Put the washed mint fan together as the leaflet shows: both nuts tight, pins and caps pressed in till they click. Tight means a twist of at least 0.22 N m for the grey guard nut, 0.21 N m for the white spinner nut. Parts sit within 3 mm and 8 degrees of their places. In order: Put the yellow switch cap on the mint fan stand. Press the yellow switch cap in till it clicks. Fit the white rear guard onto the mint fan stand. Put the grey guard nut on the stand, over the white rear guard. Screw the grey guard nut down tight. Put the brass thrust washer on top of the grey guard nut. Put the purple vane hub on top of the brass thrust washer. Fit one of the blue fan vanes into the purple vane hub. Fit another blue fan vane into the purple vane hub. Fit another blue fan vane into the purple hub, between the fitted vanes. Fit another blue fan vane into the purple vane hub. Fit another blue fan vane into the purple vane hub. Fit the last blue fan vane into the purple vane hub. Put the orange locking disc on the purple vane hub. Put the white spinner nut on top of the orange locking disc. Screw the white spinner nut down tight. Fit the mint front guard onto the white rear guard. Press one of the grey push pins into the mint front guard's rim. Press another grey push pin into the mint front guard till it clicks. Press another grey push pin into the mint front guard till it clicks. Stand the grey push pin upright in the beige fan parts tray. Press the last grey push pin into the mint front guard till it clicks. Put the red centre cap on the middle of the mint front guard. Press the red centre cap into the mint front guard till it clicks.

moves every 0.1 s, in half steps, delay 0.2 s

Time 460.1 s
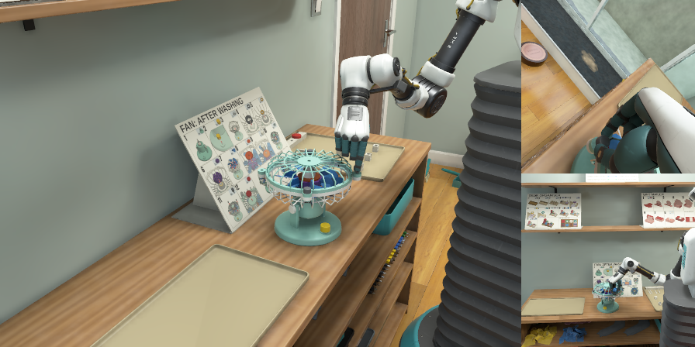C524 R556611509500600499480499402002t516535623i516559625m506545563r490543557l478542551e617590581

R502516500
R502518500
hold
R502510500502500498500
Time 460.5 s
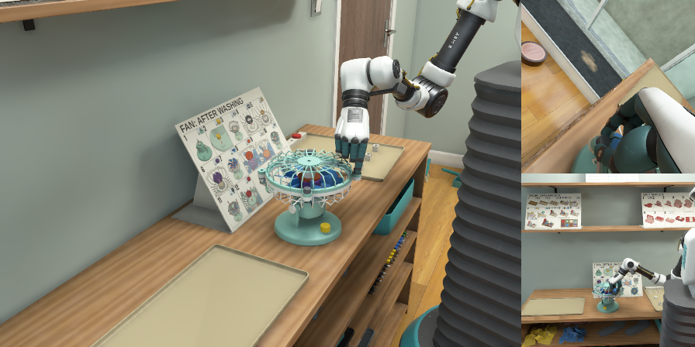C524 R556613509499600499480499402002t516535623i516560625m506545563r490543556l478541551e617590581

R502506500
R502500500
R502496500
R502494498
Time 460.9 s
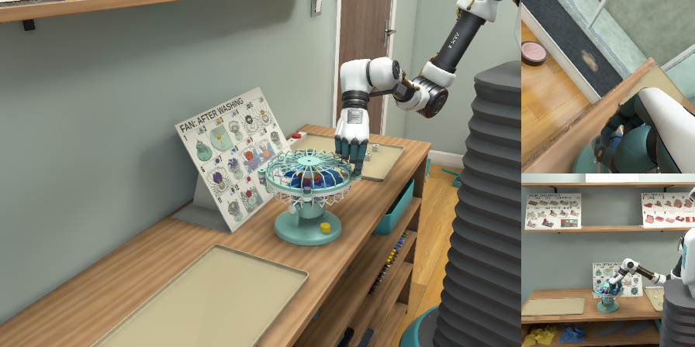C524 R556613510500600499480499402002t516535623i516560625m506545563r490543556l478541551e617590581

R502494498
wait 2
Rt502513495i502486495
Rt500499500i500499500
R502494500t500498500i500502500
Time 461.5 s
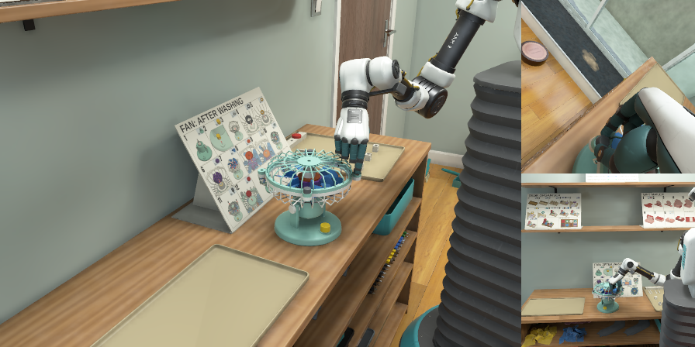C524 R556612509500600500480500402003t516534623i516560625m506545563r490543556l478541551e617590581

Rt500497500i500504500
Rt500493500i500507500m500500502r500499502l500499501
Ri499507500m500499505r500497503l500499504
Rt499496501i499504500m500500506r500498506l500499503
Ri499501500m500500506r500499504l501499505
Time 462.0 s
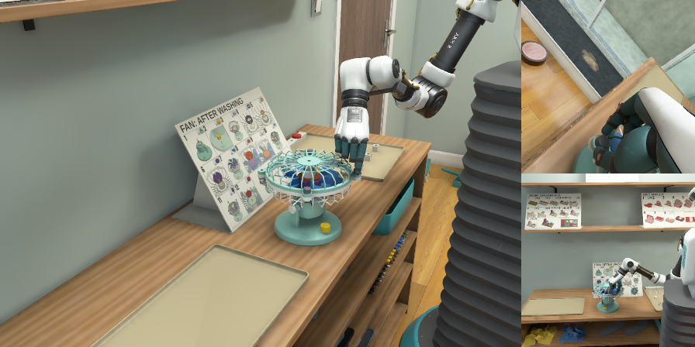C524 R556612510500600500480500402012t516528624i516566626m506544564r490542557l478541552e617590581

R502492498m500500502
R502480498m500500502r500500502l500499504
R502470498m500500502r500500502l500500502
R500466500r500500502l500500502
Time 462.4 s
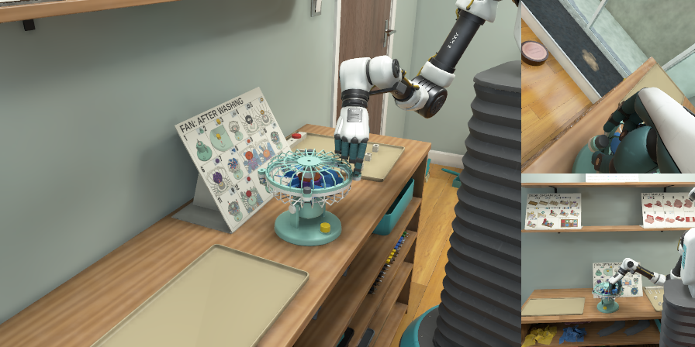C524 R556611510500600500480500402016t515526625i515569626m506544570r490540562l479539558e616590581

R494462511500508500500m500500502r500500502
R484456530500522500500m500500502r500500502
R469452555500536500500
R455452577500550500500
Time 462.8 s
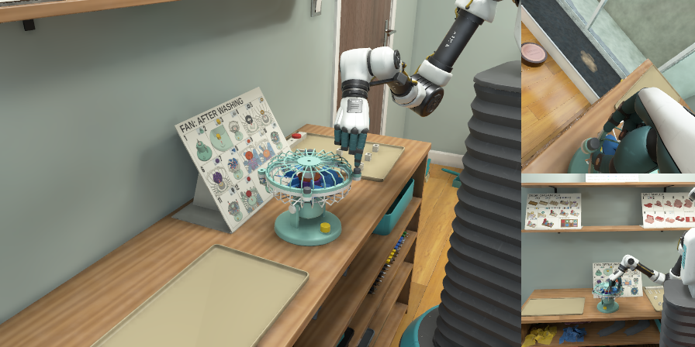C524 R555603512500600500473500404016t515526625i515569626m507544573r490540565l479539560e612588585

R444464591500560500500t500499500
R436484598500564500500
R432508601500562500500
R432530601500558500500
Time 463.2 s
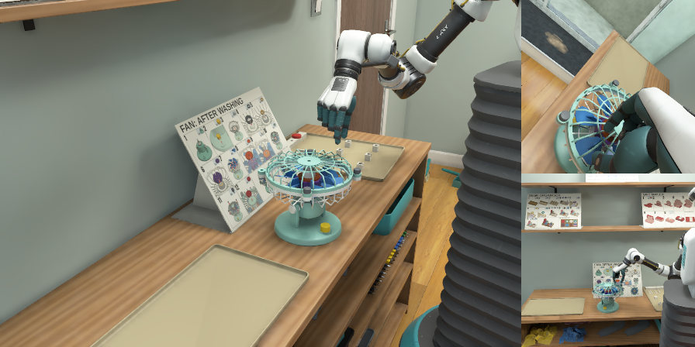C524 R545597528500600500442500419016t515525625i515569626m507544574r490540566l479539560e604574610

R443546595500552500500
R463556587500544500500
R487566579500534502500
R509574571500524502500
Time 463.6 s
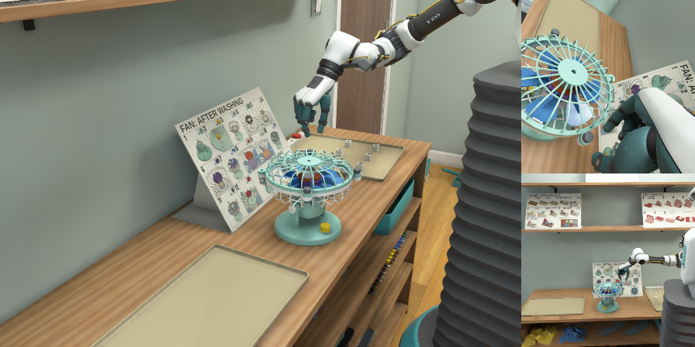C524 R532604549501600500415500448016t515525625i515569626m507544574r490540566l479539560e603557628

R524580568502518500500
R528580564502514500500
R526572554500512500500
R521554541500510500500
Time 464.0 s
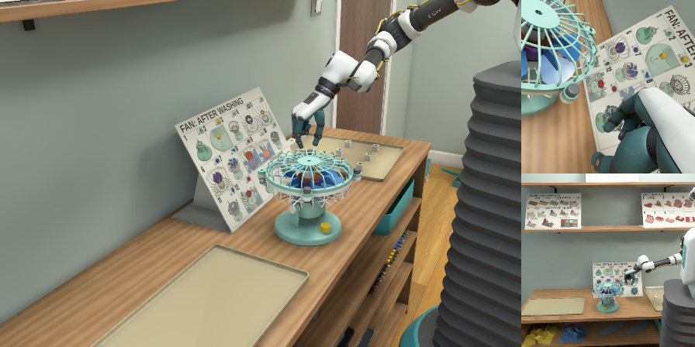C524 R535622566500600500407500464016t515525625i515569626m507544574r490540566l479539560e609554635

R514534525
hold
R502502500500502500500
hold
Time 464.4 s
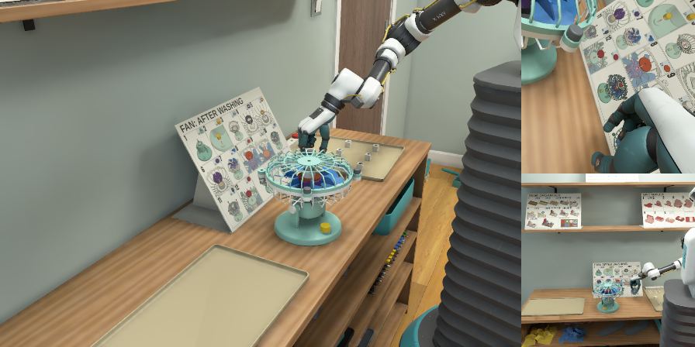C524 R538630573500600500405500468016t515525625i515569626m507544574r490540566l479539560e615557636

hold
hold
B502499495
B508498481
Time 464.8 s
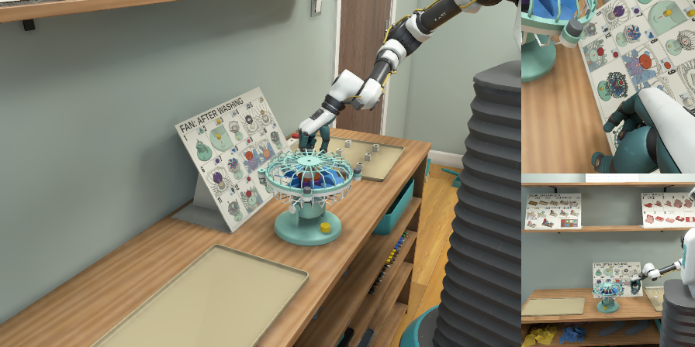C524 R538630573500600499405500469016t515525625i515569626m507544574r490540566l479539560e615557636

B515496462
B521494449
B522493448
B518494456
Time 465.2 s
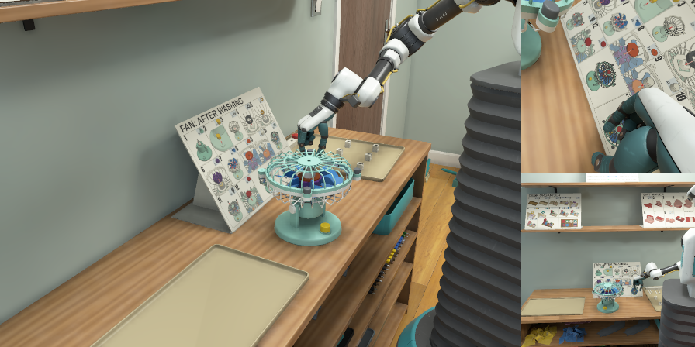C524 R537630584500600499402500478016t515525625i515569626m507544574r490540566l479539560e619558639

B511497473
hold
R508492500
hold
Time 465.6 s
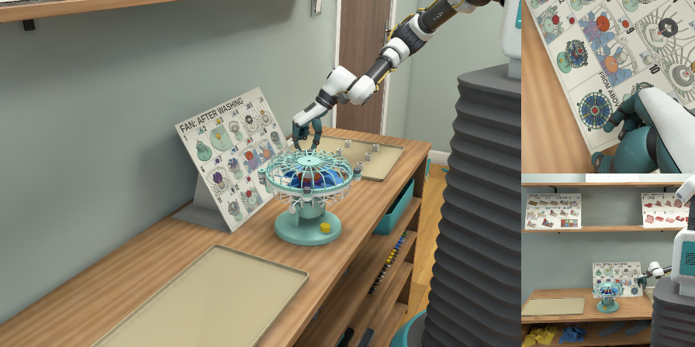C524 R534631594500600499401500487016t515525625i515569626m507544574r490540566l479539560e623557642

hold
hold
hold
R507504518500510500500
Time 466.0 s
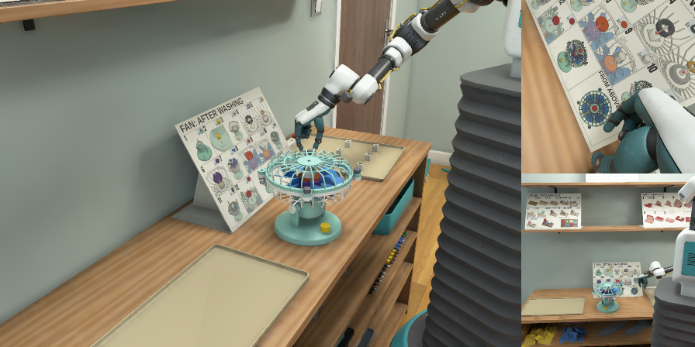C524 R536630594500600499401500487016t515525625i515569626m507544574r490540566l479539560e623557642

R519510538500522500500
R526516556500530500500
R523516559500534500500
R507512558502530500500
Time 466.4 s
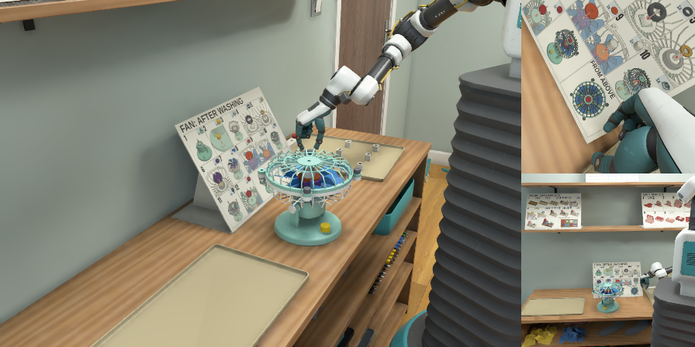C524 R538633601500600499400500500016t515525625i515569626m507544574r490540566l479539560e623552645

R489506555502524500500
R468502559500518500500
R453502564500514498500
R442502566
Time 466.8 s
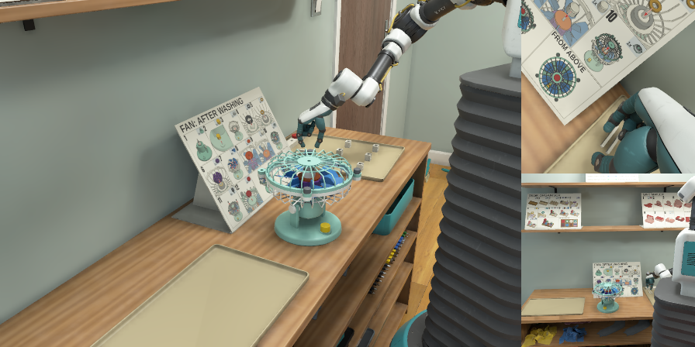C524 R536635615500600499402500519016t515525625i515569626m507544574r490540566l479539560e621547647

R444502560
R454502550
R467500536
R484498517
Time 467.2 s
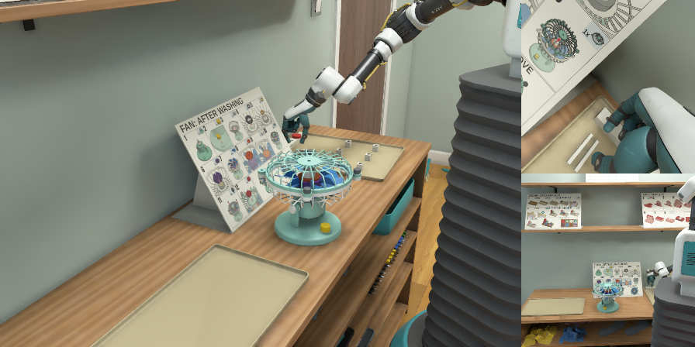C524 R526636627501600500402501521016t515525625i515569626m507544574r490540566l479539560e618549645

hold
hold
hold
R488500490487500504500
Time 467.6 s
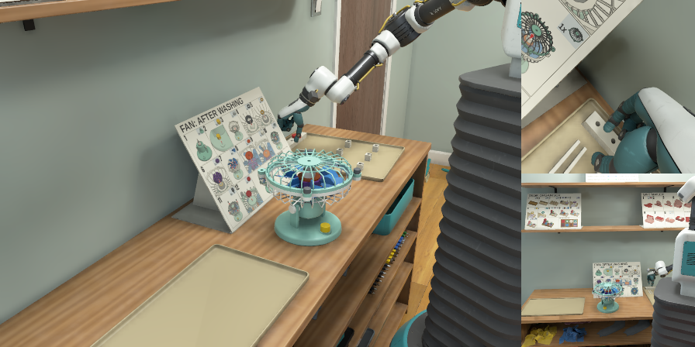C524 R524637629500600500402500521016t515525625i515569626m507544574r490540566l479539560e617550644

R474504479472500509500
R468506474466500510500
R470508474466500510500
R470506474468500510500
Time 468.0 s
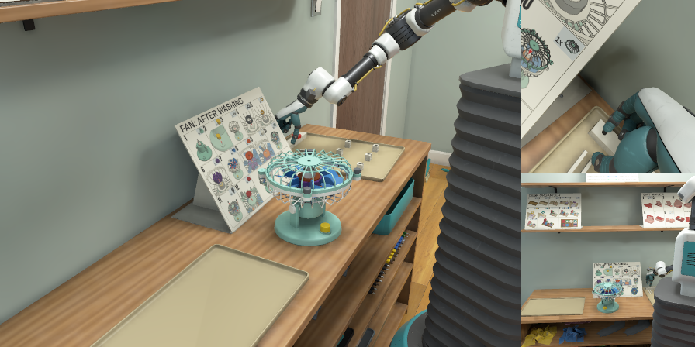C524 R519638626496599484402500521016t515525625i515569626m507544574r490540566l479539560e617554642

R470506476468500510500
R474506477469500510500
R477504479474500509500
R483504482480500506500
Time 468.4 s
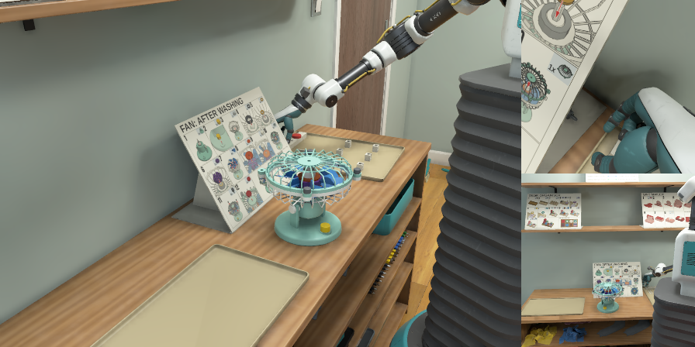C524 R512640619488590459402497522016t515525625i515569626m507544574r490540566l479539560e614560636

R487500485485500505500
R494498489491500502500
hold
hold
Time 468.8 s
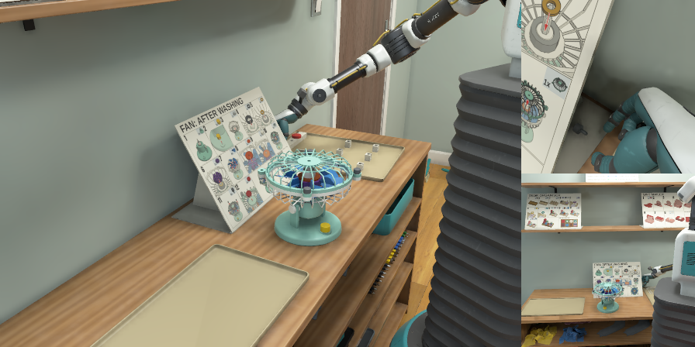C524 R509641617485586451402496522016t515525625i515569626m507544574r490540566l479539560e611562633

R505496497500500500500
hold
hold
hold
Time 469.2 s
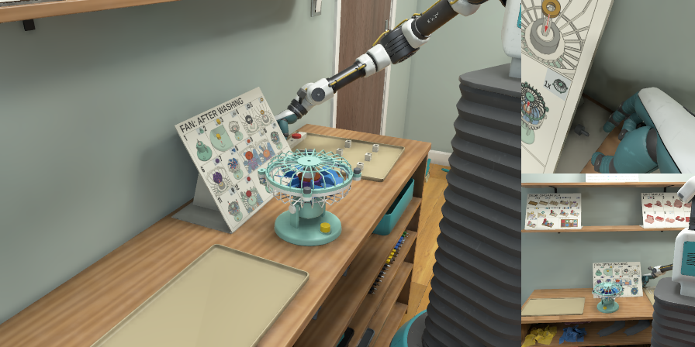C524 R509641617486586450402496522016t515525625i515569626m507544574r490540566l479539560e611562633

hold
R503494496
R503494494
R503494494
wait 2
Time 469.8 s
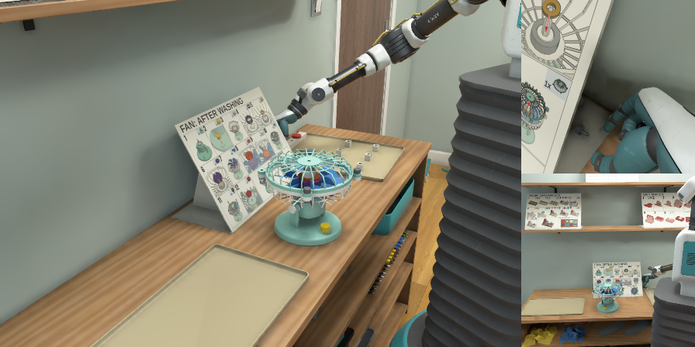C524 R509641617486586450402496522016t515525625i515569626m507544574r490540566l479539560e611562634

R492504488498502500500
R482512478494504499500
R477516471492506500500
R477516473494506501500
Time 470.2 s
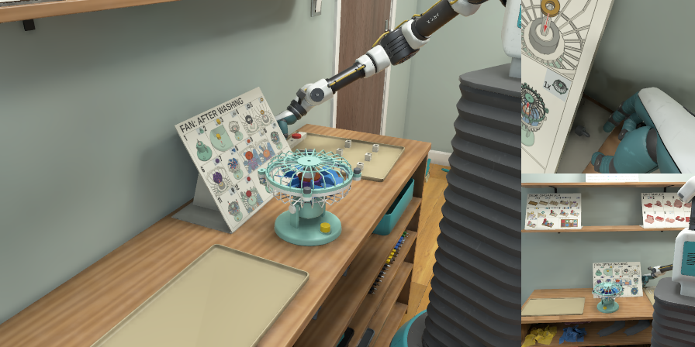C524 R507643615485584448403497524016t515525625i515569626m507544574r490540566l479539560e610565630

R479518474494506501500
R481518474494506501500
R486516479496504499500
R492512480
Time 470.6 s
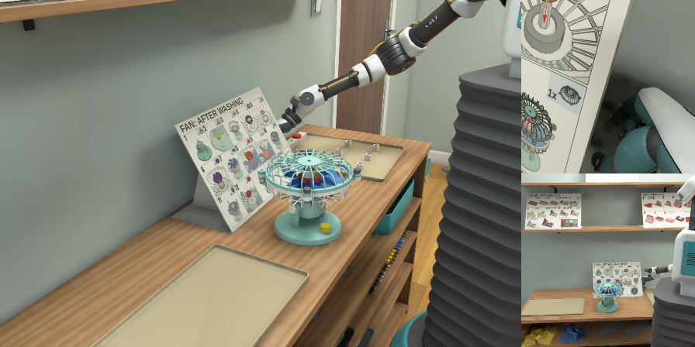C524 R502648610482581445404498528016t515525625i515569626m507544574r490540566l479539560e605570621

R495508483
R498506487
R500506488
R500506488
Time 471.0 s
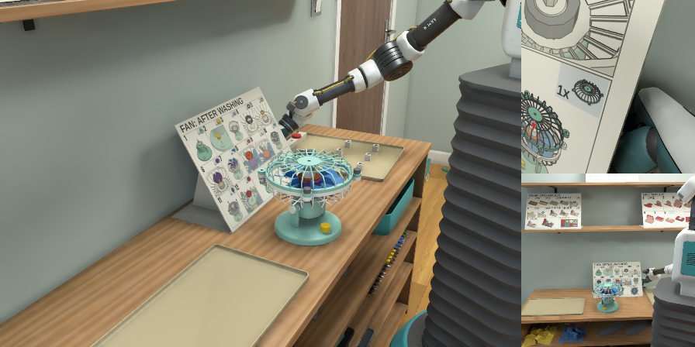C524 R500650607482581445404498528016t515525625i515569626m507544574r490540566l479539560e602572616

hold
hold
Rt499501500
hold
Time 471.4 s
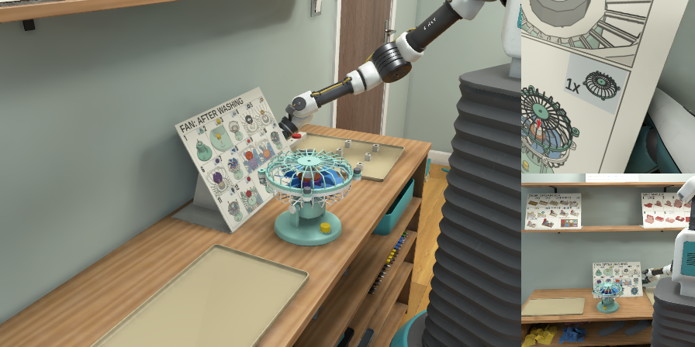C524 R500651606483581444404498528016t516525625i515569626m507544574r490540566l479539560e601572614

Rt499506500i500494500
hold
R503498496t499506500i500494500
Rt499505500i501494500
Rt499506500i501494500
Rt499507499i501494500
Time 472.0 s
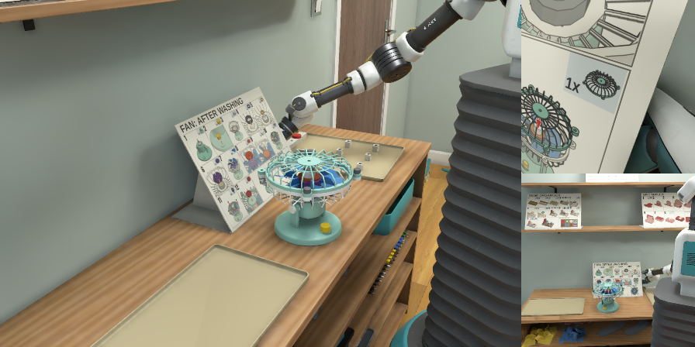C524 R500651606483581444404498528007t516531625i516561626m507544574r490540566l479539560e600572614

Rt499505499i500496499
Rt499508497i501492497m500500499r500500499l500500498
Rt500512496i502488495m500500497r500500497l501500497
Rt500513496
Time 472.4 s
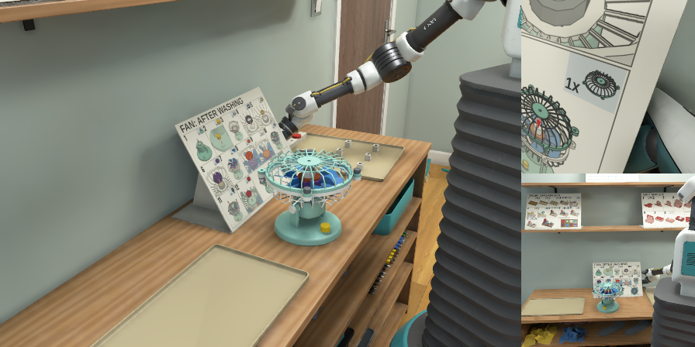C524 R500651606483581444404498528005t517532625i516559626m507544574r490540566l479539559e600572614

Rt500514496i502488496m500500497r500500497l501501497
Rt499514496m500500497r500500497
Rm500500497l500500498
Rm500500497r500500497l500500498
R504492499
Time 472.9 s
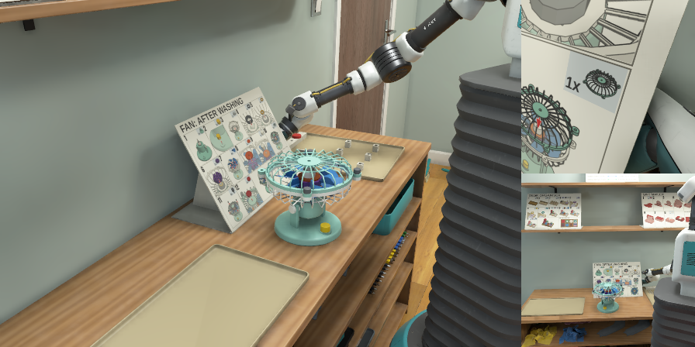C524 R500651606483581444404498528004t517532625i516559626m507544569r491540561l479540555e600572614

R506488501m500500497r500501497l500501498
R506484503t500511497i501489497m500500497l500501498
R505480505t502507498i501493498m500500497
R510476512t502506499i501493498m500500499r499502500
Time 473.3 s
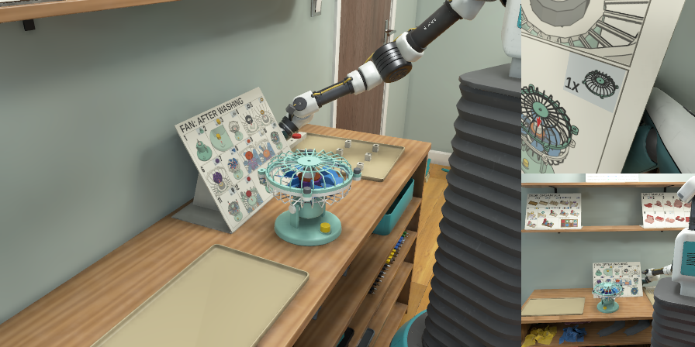C524 R500650607483581445404498528004t515533625i516559626m507544565r491541558l479541552e602572616

R517474518m500500501r499501501l500500501
R522474525500502500500m500500502
R526476525t501507498i500494498r500500501
R528478524
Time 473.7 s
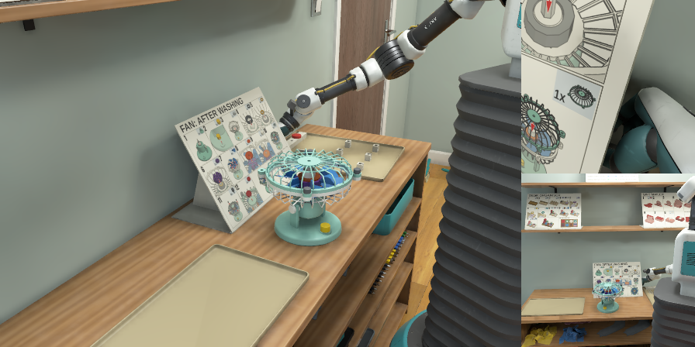C524 R502647610482582445404498528005t516532625i516559626m507544565r490542558l478541552e606569622

R528478522
R528476522
R527478519
R519486510
